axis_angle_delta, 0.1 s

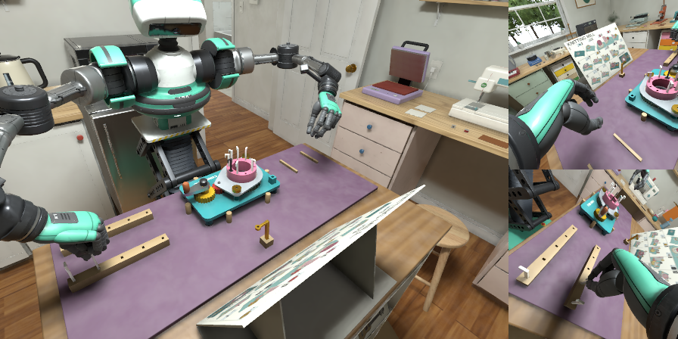R 532 -419 90, 0 -1 -100, -4 100 -1, 0, tips 15 39 124, 16 54 126, 7 44 71, -10 40 63, -20 39 57. L 519 253 177, 1 -47 -88, -88 41 -23, 31, tips 15 -24 124, 23 -69 125, 6 -70 125, -10 -40 66, -22 -39 60. Base. Camera 1005 -380 558, -64 52 -57, 61 79 4

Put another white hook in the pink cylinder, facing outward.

right position: 0.0 0.0 0.9; thumb: 0.1 0.9 -0.3; index: 0.1 -0.9 -0.3; middle: 0.0 0.0 -0.2; ring: 0.0 0.0 -0.2; little: 0.0 0.0 -0.1
left position: 0.0 0.0 0.0; gripper: 3.1; thumb: 0.0 0.0 0.0; middle: 0.0 -0.1 0.0; ring: 0.0 0.0 0.0; little: 0.0 0.0 0.0
base: 0.0 0.0 0.0
